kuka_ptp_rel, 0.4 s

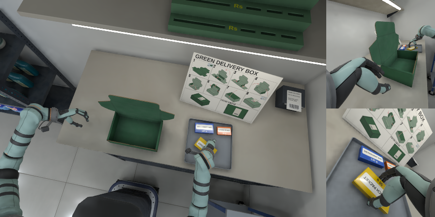R joints 19 27 7 106 42 -107 65, 498 -393 872, 0 -1 -100, 87 -49 0, 58, tips 13 5 104, 18 75 105, 3 75 105. L joints 31 50 -8 96 123 -86 20, 485 223 989, -25 -56 -79, -81 57 -15, 27, tips 12 -19 105, 18 -59 105, 3 -59 105. Torso joints 268. Base. Camera 314 -193 1861, 34 6 -94, 19 -98 1

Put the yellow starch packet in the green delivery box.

R: PTP_REL {A1 -0.19, A2 0.02, A3 -0.21, A4 -0.34, A5 -0.38, A6 0.74, A7 -0.19}
R: GRIP(38.9)
R: SET_thumb({thumb_x 0.0, thumb_y 11.3, thumb_z 0.0})
R: SET_index({index_x 0.0, index_y -7.6, index_z -0.1})
R: SET_middle({middle_x 0.0, middle_y -4.2, middle_z -0.8})
L: PTP_REL {A1 0.06, A2 -0.02, A3 -0.04, A4 -0.05, A5 -0.02, A6 -0.01, A7 0.01}
